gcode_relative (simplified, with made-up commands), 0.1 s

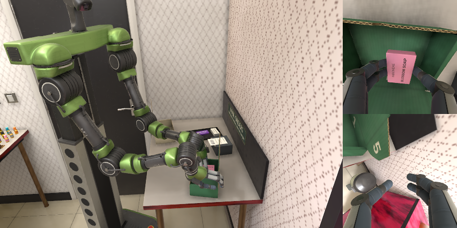R 679 -94 1064, 69 33 -64, 68 -2 73, 30, tips 0 -24 145, 12 23 146, -12 23 146. L 575 151 936, 24 3 -97, -17 99 -1, 48, tips 0 33 145, 12 -32 146, -12 -32 147. Base. Camera 809 -844 1797, -35 82 -45, 93 36 -6

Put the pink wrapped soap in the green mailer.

T1 G91 G1 X0.0 Y0.0 Z0.0 A0.0 B0.0 C0.0 S29.9
T2 G91 G1 X2.1 Y-0.3 Z-9.9 A0.0 B0.0 C0.0 S33.1
